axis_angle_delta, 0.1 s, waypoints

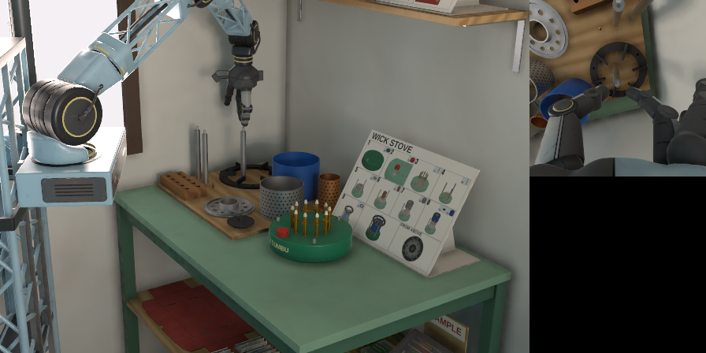R 504 710 1032, -1 5 -100, -15 99 5, 28, tips 0 -27 176, 30 124 157, 0 24 178, -30 125 157. Base. Camera 386 -1726 1717, 7 94 -34, 100 -8 1

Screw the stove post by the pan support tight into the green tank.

position: 0.1 0.1 -3.2; gripper: 2.8; thumb: 0.0 0.0 0.0; index: 0.0 0.0 0.0; middle: 0.0 0.0 0.0; ring: 0.0 -0.1 0.1
base: 0.0 0.0 0.0
